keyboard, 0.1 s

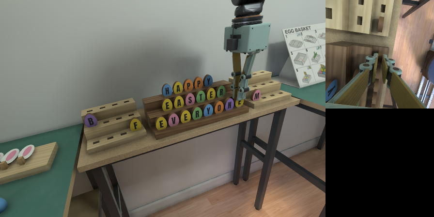R 270 265 596, 0 100 0, 32 0 -95, 10. Base. Camera 1144, -5 44 89, 99 11 0

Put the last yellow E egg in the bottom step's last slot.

> f1 z10
